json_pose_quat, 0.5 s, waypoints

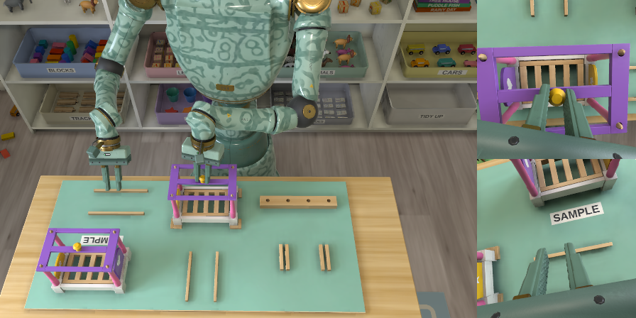R 509 -280 149, 57 9 -82, 14 -99 -1, 23. L 463 -14 182, 27 -3 -96, -12 -99 0, 19. Base. Camera 1188 224 1273, -59 -11 -80, -15 99 -2
{"right": {"position": [0.509, -0.280, 0.149], "rotation": [0.026, -0.951, -0.068, -0.301], "gripper": 0.023}, "left": {"position": [0.463, -0.014, 0.182], "rotation": [0.008, 0.989, -0.058, 0.138], "gripper": 0.019}, "base": [0.000, 0.000, 0.000]}

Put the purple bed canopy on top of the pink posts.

{"right": {"position": [0.510, -0.280, 0.149], "gripper": 0.096}, "left": {"position": [0.463, -0.014, 0.180], "rotation": [0.010, 0.989, -0.058, 0.134], "gripper": 0.039}}
